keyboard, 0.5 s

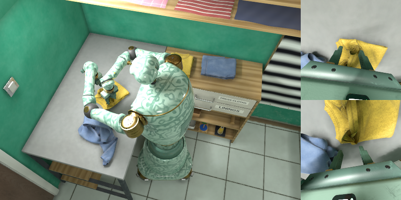R -300 1407 904, -4 100 -2, 68 4 73, 50. L -411 1408 1011, -2 100 -2, 68 3 73, 51. Base. Camera 1501, -2 84 54, 100 2 0

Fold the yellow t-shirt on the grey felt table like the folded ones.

R> d9 r5 w9 i1 l1 L> d11 r4 w8 i1 l1
